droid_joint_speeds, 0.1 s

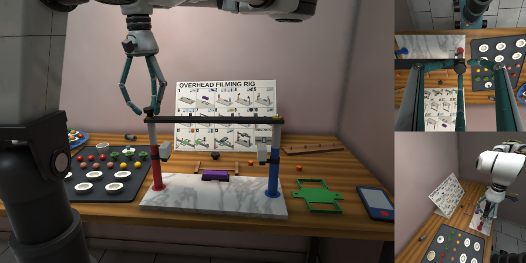R joints 81 51 -80 134 -93 96 -156, 302 -132 1068, 0 0 -100, 52 85 0, 40, tips 0 -26 199, 23 13 199, -23 14 200. Torso joints 473. Base. Camera -346 -366 1253, 92 15 -35, 14 -99 -5

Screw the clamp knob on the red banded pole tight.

[0.00, 0.00, 0.00, 0.00, 0.00, 0.00, 0.00, 0.77, 0.000, 0.000, 0.000, 0.000, 0.000, 0.000, 0.000, 0.000, 0.000, 0.000, 0.000, 0.000, 0.00]
